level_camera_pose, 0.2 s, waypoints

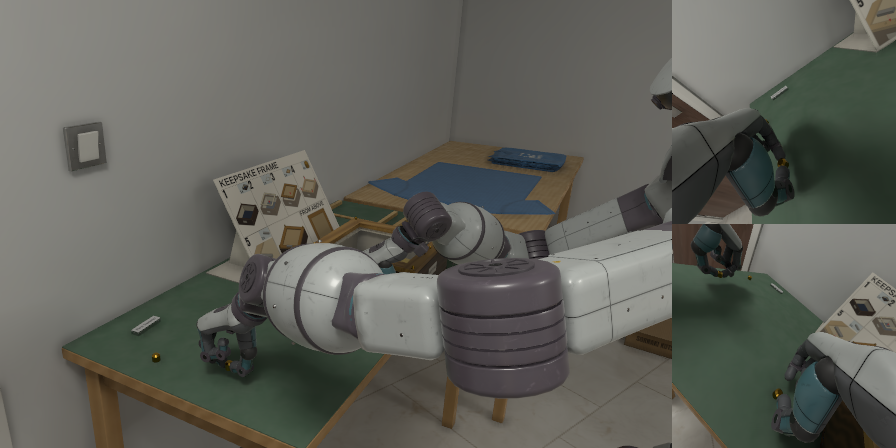R 90 607 1131, 0 100 0, -97 0 23, 14, tips 24 34 133, 26 83 135, 8 54 93. L -186 616 883, -1 100 1, 88 1 -48, 3, tips 24 -41 133, 27 -73 135, 9 -56 78. Base. Camera 637, 1 34 94, 100 -3 0
R523652533500600500403500523014t500500500i500500500m500500500 L454654471499600501588501452003t500500500i500500500m500500500 B500500500

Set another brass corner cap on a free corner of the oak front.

R523655532500600499403500523014m500501500 L454654471498600500587502451001t501496498i500504498
